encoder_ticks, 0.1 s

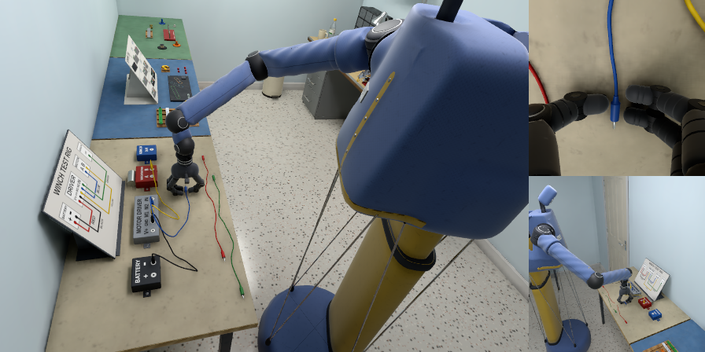R joints 60 36 -89 88 -73 -27 121, 718 -216 3, 2 -6 -100, 95 31 0, 18, tips 0 -21 158, 15 19 160, -15 19 160. Torso joints 931. Base. Camera 407 807 1017, -1 -77 -64, -99 -9 13
2727,2456,1038,3049,1214,1739,3424,18,0,-21,158,15,19,160,-15,19,160,931,0,0,2048

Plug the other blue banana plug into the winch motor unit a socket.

2727,2455,1037,3050,1213,1739,3424,16,0,-19,158,15,17,160,-15,17,160,931,0,0,2048
